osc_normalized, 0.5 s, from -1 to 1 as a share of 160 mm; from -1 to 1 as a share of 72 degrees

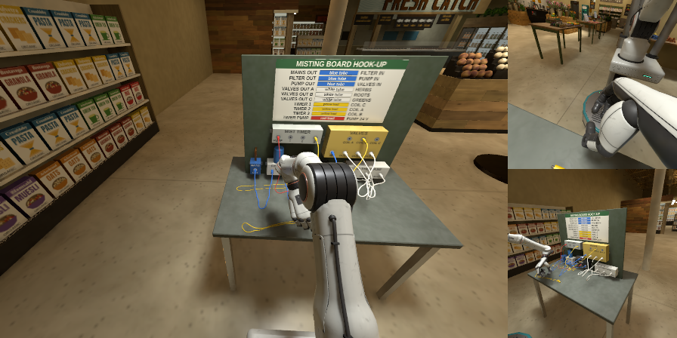R 560 -99 900, 2 -46 -89, -100 -4 0, 11, tips 24 44 154, 25 90 157, 9 62 105, -14 57 94, -30 55 84. Base. Camera 29 160 1584, 80 3 -59, 4 -100 0

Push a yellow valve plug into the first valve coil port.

[0.583, -0.004, -0.354, 0.000, 0.000, 0.000, 0.84, 0.000, 0.000, 0.000, 0.000, 0.000, 0.000, 0.000, 0.000, 0.000, 0.000, 0.000, 0.000, 0.000, 0.000, 0.000, 0.000, 0.000, 0.000]
